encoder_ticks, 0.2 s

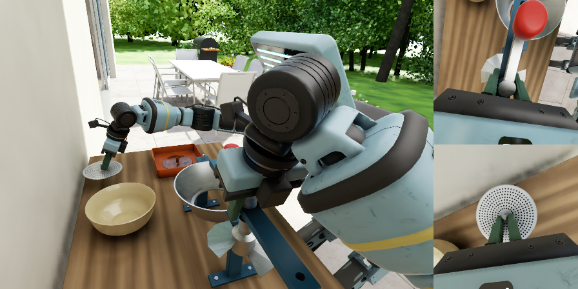R joints 129 35 -79 54 73 -80 -151, 759 -366 74, 40 -7 -91, -18 -98 -1, 12. L joints 148 43 -68 85 -61 112 -33, 506 225 290, 0 -34 -94, -100 0 0, 28. Torso joints 252. Base. Camera 660 491 544, -32 -84 -43, -94 34 4
3516,2445,1146,2657,2881,1141,329,12,3727,2539,1279,3012,1352,3317,1667,28,252,0,0,2048

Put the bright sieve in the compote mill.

3563,2439,1167,2665,2889,1080,324,0,3729,2538,1280,3011,1353,3318,1668,0,252,0,0,2048
